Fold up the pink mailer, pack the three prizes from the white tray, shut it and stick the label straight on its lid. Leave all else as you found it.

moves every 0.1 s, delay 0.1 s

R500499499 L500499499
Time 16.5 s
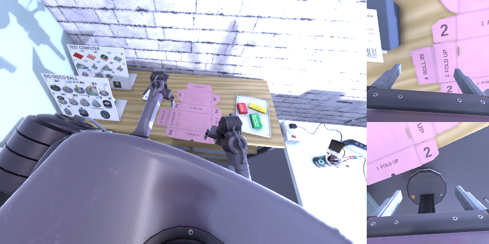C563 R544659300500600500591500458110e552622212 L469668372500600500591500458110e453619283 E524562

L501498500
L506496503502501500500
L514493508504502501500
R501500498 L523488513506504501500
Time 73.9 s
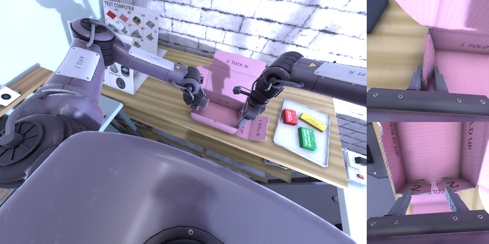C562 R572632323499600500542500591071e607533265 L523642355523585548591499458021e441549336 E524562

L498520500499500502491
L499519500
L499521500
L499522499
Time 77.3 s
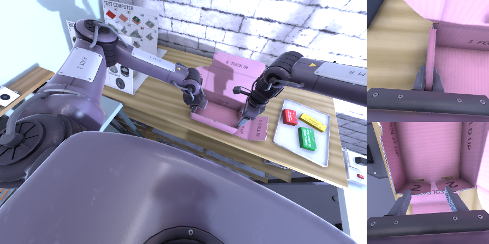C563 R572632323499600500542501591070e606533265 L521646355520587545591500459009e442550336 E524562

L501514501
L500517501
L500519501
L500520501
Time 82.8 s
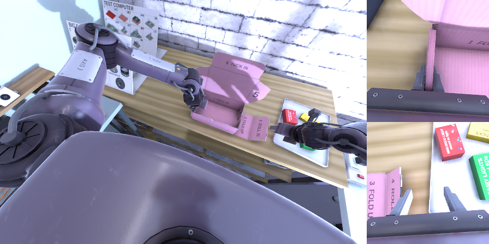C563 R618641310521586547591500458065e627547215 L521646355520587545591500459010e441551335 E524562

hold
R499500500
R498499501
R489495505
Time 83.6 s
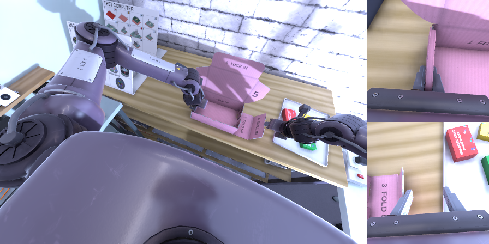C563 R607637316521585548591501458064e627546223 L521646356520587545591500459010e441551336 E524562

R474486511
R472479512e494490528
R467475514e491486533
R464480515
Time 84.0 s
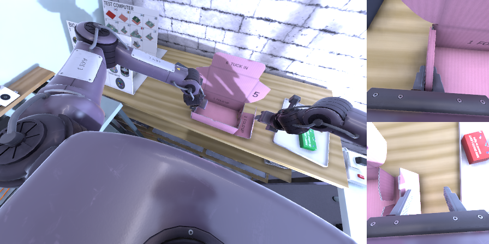C563 R595629321521586547591500458064e624542234 L521646355520587545591500459010e441551336 E524562

R462487516
R462494516
R463500516
R465505515e479501537
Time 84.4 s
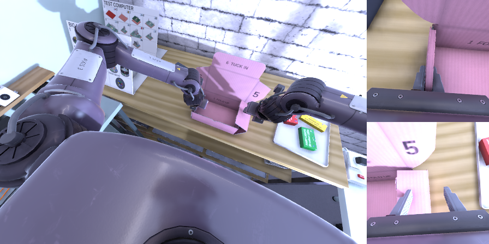C563 R581625327522586547591500458065e620541247 L521646355520587545591500459010e441551335 E524562

R469508513500500500476e480502530
R480512508e486506520
R491515504e493509511
R498511501e498507504
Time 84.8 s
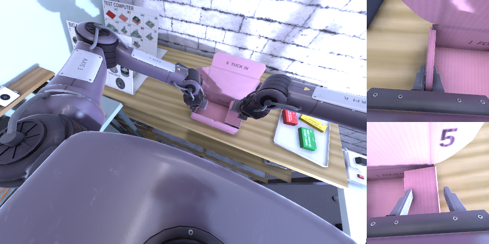C563 R570630332522586547591500458065e612542259 L522646355521587545591500459010e441551335 E524562

R500504500e499502500
hold
hold
hold
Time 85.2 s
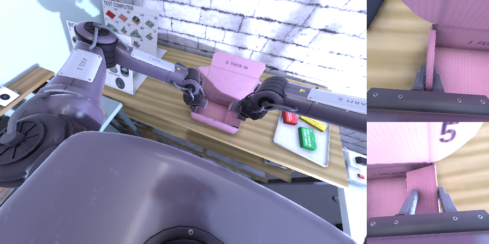C563 R570631332522585547591499458043e611543261 L521646355520587546591500459010e441551336 E524562

hold
R496503502
R495505503
R496511503
R496518502
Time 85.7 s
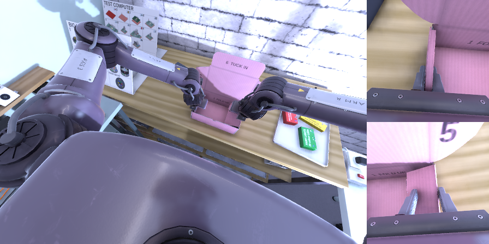C563 R570632333523585547591498458043e611544262 L521646355520587546591500459010e441551336 E524562

R497521501
R498524500499499501506
R498517501
R497506500500500501500
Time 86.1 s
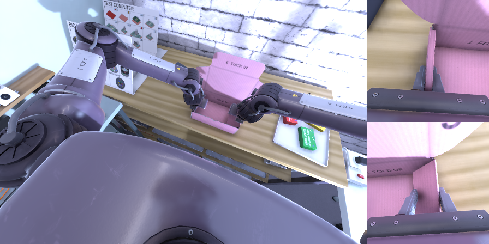C563 R571639333522586547591499458043e611548261 L521646355520587546591500459010e441551336 E524562

hold
R496502500
hold
hold
R497504500500500501490
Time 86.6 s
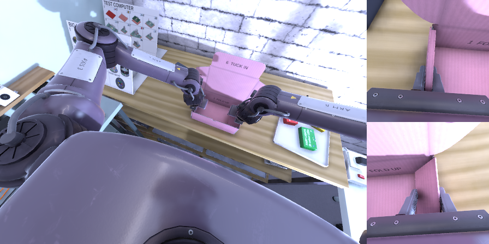C563 R571639333522585547591499458042e611548261 L521646355520587546591500459010e441551336 E524562

R498506499
R502506498
R505505497
R506504497500500500490e503499496
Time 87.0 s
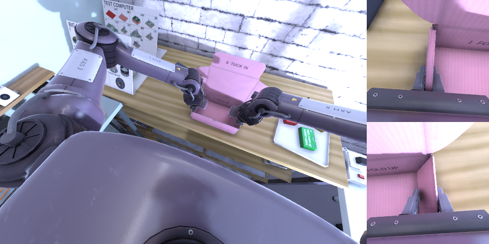C563 R572641332521586547591500458032e612549259 L521646355520587546591500459010e441551336 E524562

R508504496500500500474e504498495
Le501504500
R503502498
hold
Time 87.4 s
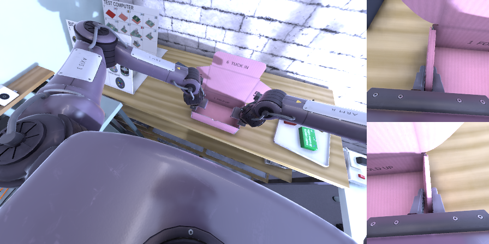C563 R574642331521585547591501458013e613548258 L521646355520587545591500459010e441551336 E524562

hold
hold
hold
hold
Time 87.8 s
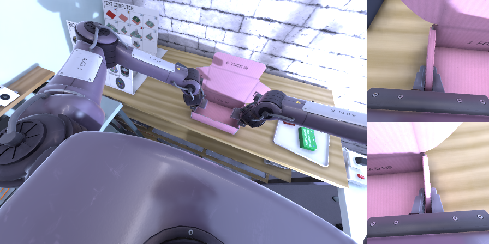C563 R574642331521585547591501458011e613548258 L521646355520587545591500459010e441550336 E524562

hold
R500506500
R500512499
R501515499
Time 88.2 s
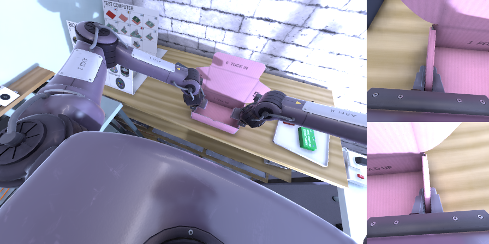C563 R575643331522585548591500458010e614548258 L521646356520587546591500459010e441551336 E524562

R500516499498500500507
R500514499
R500515499
R500516499
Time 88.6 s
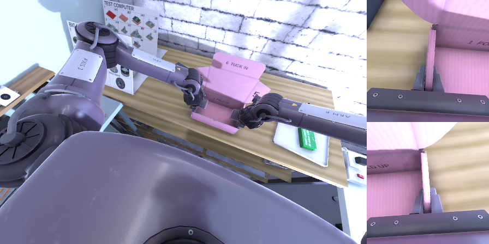C563 R575645331522586547591500458010e613550259 L522646356520587545591500459010e442551336 E524562

R500517500
R500518500
R500519501
R501519501
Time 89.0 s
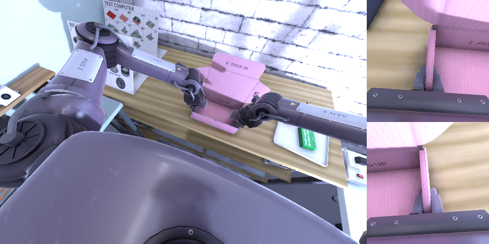C562 R575647331521587544591500458010e613551260 L522646356521587546591500459010e442551337 E524562

hold
hold
hold
R501508501 L500504499
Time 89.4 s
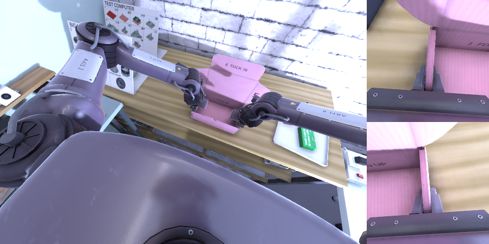C562 R575647331521587544591500458010e613551260 L522646356521587546591500459010e442551337 E524562

R501499501504499499520 L500500499502500499520
R501498502 L499499499
R500498501
R500499500503500498500 L499500499
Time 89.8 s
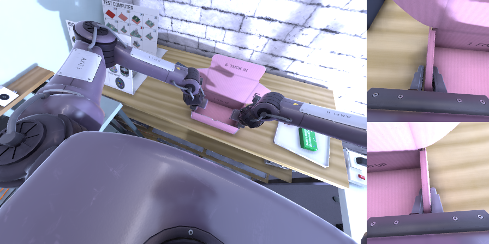C563 R574646330520587545591500459010e613550257 L521645354521586546591500459029e440550335 E524562

hold
hold
hold
hold
R499479498497495501500e503486496 L499484498497506503500
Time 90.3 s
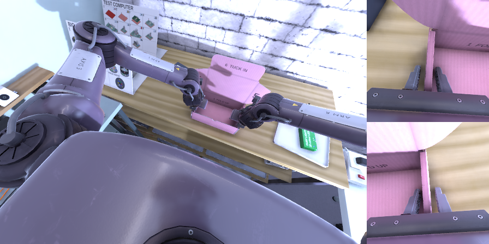C563 R574645330521586546591500459030e613550257 L521645354521586547591500459030e440550335 E524562

R499458496493491501500e505473493 L499467497493512506500
R500448494493489501500e506469489 L499459497492514506500
R501452488492489502500 L498461495492514506500
R506466474491489502500 L500464489491514506500
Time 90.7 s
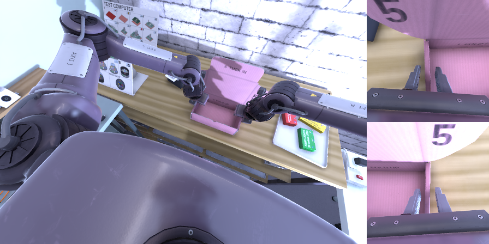C563 R574629328513591540596498472030e616539251 L521633353521592534583502444030e436541334 E524562

R512479461492489502500 L503466483491514507500
R516490453492489502500 L505477473491514507500
R516495450491488501500 L506487467492513506500e516488500
R515497450491488501500 L503495477495508504500e513492500
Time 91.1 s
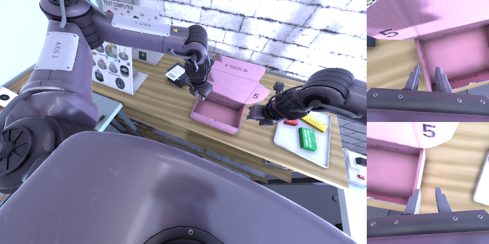C563 R579620311505595530599499489030e623536234 L522620344517597517568500427030e439534333 E524562

R513497454492490502500 Le505500501
R507498472495494501500
hold
R499500500
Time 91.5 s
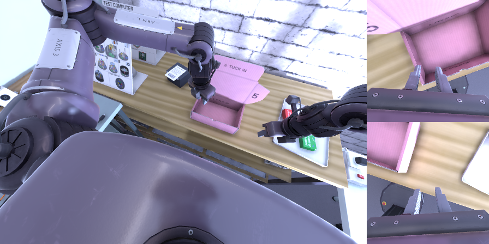C563 R584620296500598522600500501030e626537223 L522619341516598513565500424030e440534334 E524562

hold
hold
hold
L498499498
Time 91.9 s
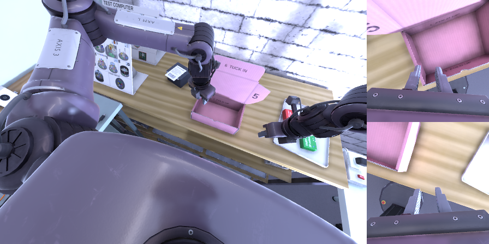C563 R584620296500598521600500501030e626537222 L522620341516598513565500424030e440534334 E524562

R500499499 L498499497
L498499498
hold
R499500499
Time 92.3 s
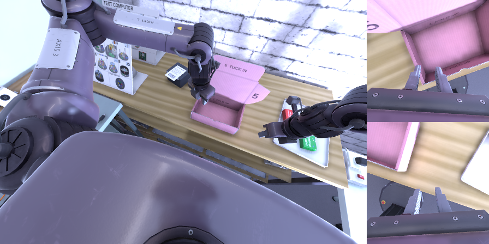C563 R584620296500598521600500501030e626537222 L522619340516598513565500424030e440534334 E524562

L499500499
B500500501
B503500511
B508499529
B512499546
B515499556
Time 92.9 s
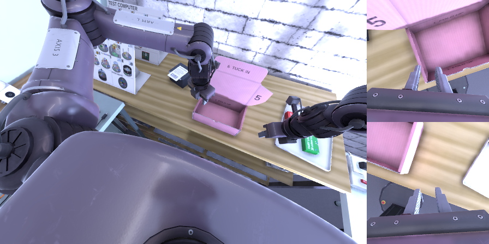C563 R584620296500598522600500501030e626537227 L522619341516598514565500424030e438534334 E524562

B516500558
B515500554
B511500543
B507500526
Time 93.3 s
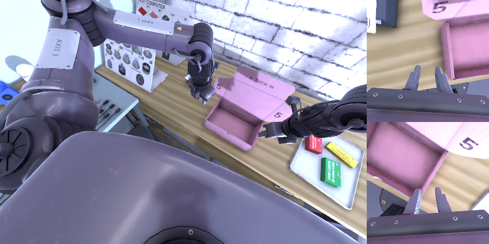C563 R584620295500598521600500501030e626537223 L522620340516598513565500424030e438534332 E524562

hold
hold
hold
hold
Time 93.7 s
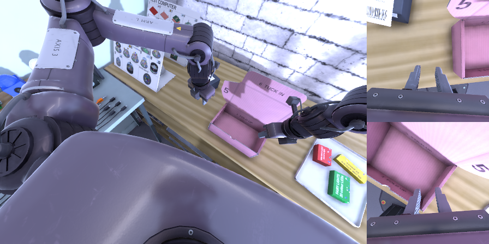C563 R584620295500598521600500501030e626537222 L522619340516598513565500424030e440534334 E524562

hold
hold
hold
hold
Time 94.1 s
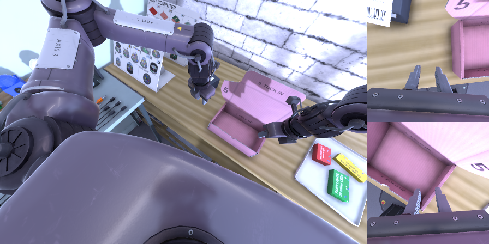C563 R584620295500598521600500501030e626537222 L522620340516598513565500424030e440534333 E524562

hold
hold
E495499
E474496
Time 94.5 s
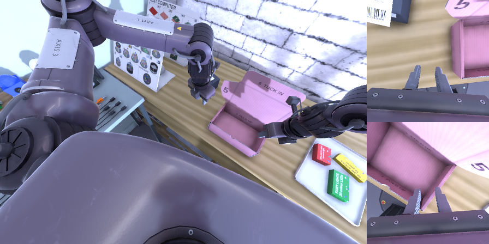C563 R584620296500598521600500501030e626537223 L521619341516598513565500424030e439534333 E524562

E442491
E410486
E388483
E382482
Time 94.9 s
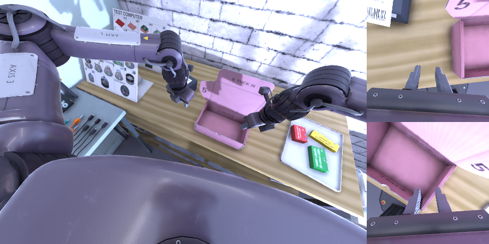C560 R559621319493598520594500534030e623538263 L486620341511598518586500449030e410535308 E505560

E394484
E423488
hold
hold
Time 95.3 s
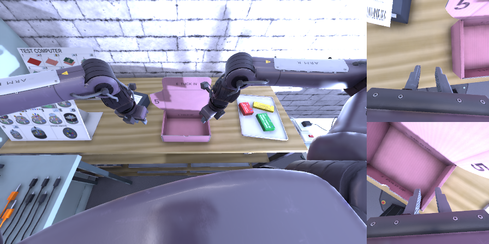C556 R523622334486598516575500566030e602539306 L446621327503598520599500485030e389536268 E483556

hold
hold
hold
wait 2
R521501499501504500540
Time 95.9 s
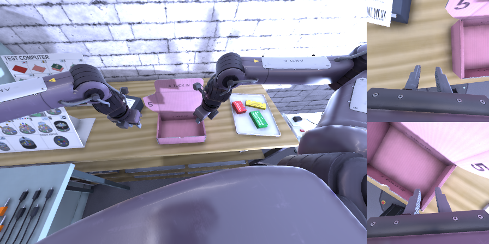C556 R521622334486598516573500568030e601539308 L444621326503598521599500487030e388536266 E482556

R542502499501508501540
R551502499501509501540
R551502499502509500540
R549502500502509500540
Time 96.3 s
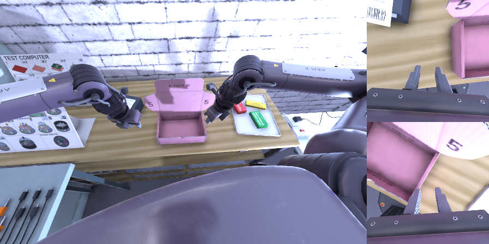C556 R538623335487597519580500559040e616545291 L444621326503598521599500487030e388536266 E482556

R548503501501509500534
R547503505501510500500
R547502508502510501500
R547502510502509501500e508512467
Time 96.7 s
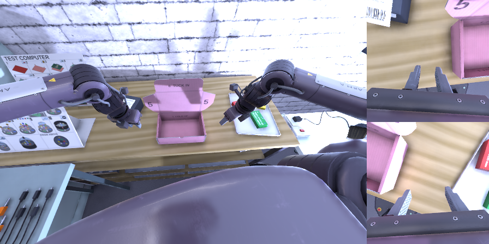C556 R560624337489597522588499547075e624552271 L444621326503598521599500487030e388536266 E482556

R546502513502509500500e505511476
R546502514501509500500
R546502514501509500500
R546502514502510500500
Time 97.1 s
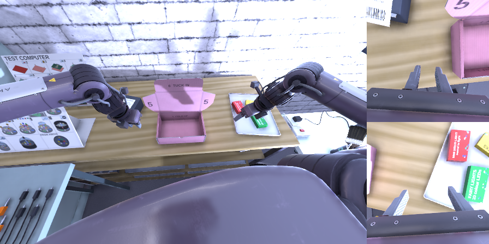C556 R581625342491596526594500534082e626555261 L444621326503598520599500487030e387536266 E482556

R546502514502510500500
R546502513502509500500e500504495
R544504513502509500500e500503498
R535516511501507500500e500500502
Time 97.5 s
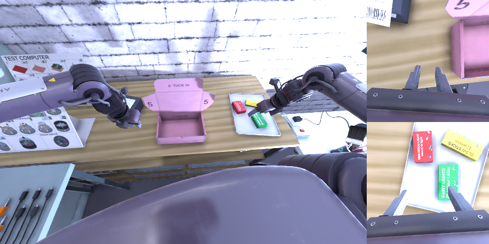C556 R602627349494595529598500520082e626557258 L444621326503598521599500487030e387536266 E482556

R524525507501505500500
R512518503501503500500
hold
hold
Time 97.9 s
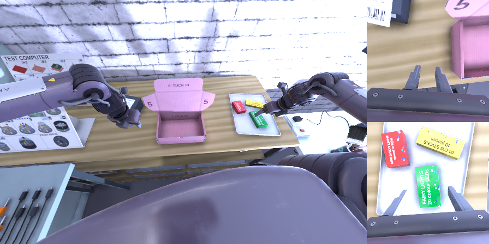C556 R611635352495595530599500514082e626556258 L444621326503598520599500487030e387536265 E482556

R499498498
hold
hold
R499499500
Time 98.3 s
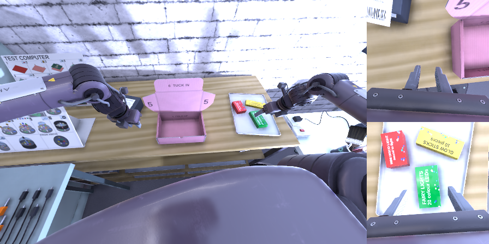C556 R611635352496595531599500514082e626556258 L444621326503598521599500487030e387536266 E482556

R498499500
hold
R498499498
hold
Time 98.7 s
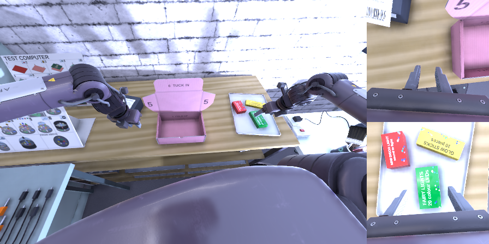C556 R610635352496595531599500514082e626556259 L444621326503598520599500487030e387536266 E482556

hold
R500509503500499500500
R501519506500498500500
R500525504
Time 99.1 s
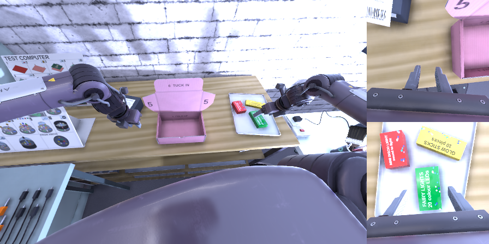C556 R611639354495595530599500515082e626555262 L444621326503598521599500487030e387536266 E482556

R499525500500499500471
R499518498
R500510498
R499504499
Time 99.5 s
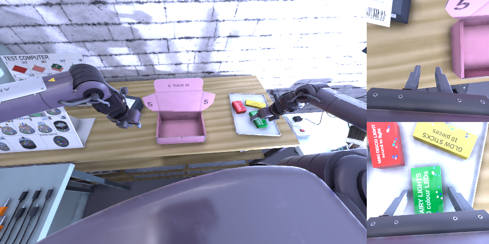C556 R611648354495595530599500516074e625554264 L444621326503598520599500487030e387536266 E482556

hold
R500499499
hold
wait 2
R499476499
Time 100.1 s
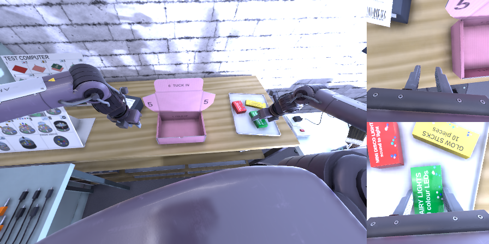C556 R611649354495595530599500516057e625554265 L444621326503598520599500487030e387536266 E482556

R498453498e501505490
R492446496500499500500e501505490
R484452493500497500500e500504496
R470468487500497500500
